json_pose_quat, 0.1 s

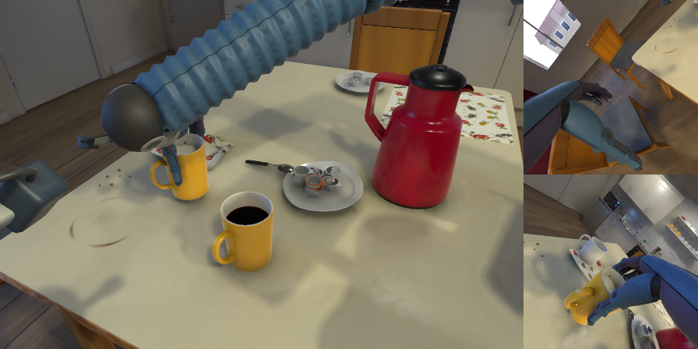R 929 -218 102, 10 -29 -95, 33 -89 31, 83, tips 15 -2 144, 23 96 142, 6 97 142, -11 92 137. L 761 247 232, 0 0 -100, -100 0 0, 116, tips 15 27 139, 23 -111 142, 6 -111 142, -10 -112 137. Camera 526 226 480, 37 -72 -59, -90 -44 -2
{"right": {"position": [0.929, -0.218, 0.102], "rotation": [0.153, 0.973, 0.171, 0.025], "gripper": 0.083, "thumb": [0.015, -0.002, 0.144], "index": [0.023, 0.096, 0.142], "middle": [0.006, 0.097, 0.142], "ring": [-0.011, 0.092, 0.137]}, "left": {"position": [0.761, 0.247, 0.232], "rotation": [0.001, 0.707, -0.707, -0.002], "gripper": 0.116, "thumb": [0.015, 0.027, 0.139], "index": [0.023, -0.111, 0.142], "middle": [0.006, -0.111, 0.142], "ring": [-0.010, -0.112, 0.137]}}

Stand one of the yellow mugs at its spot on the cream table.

{"right": {"position": [0.921, -0.188, 0.124], "rotation": [0.154, 0.973, 0.171, 0.026], "gripper": 0.069, "thumb": [0.016, 0.033, 0.147], "index": [0.022, 0.072, 0.141], "middle": [0.006, 0.083, 0.141], "ring": [-0.010, 0.086, 0.137]}, "left": {"position": [0.761, 0.248, 0.235], "rotation": [0.000, 0.707, -0.707, -0.001]}}
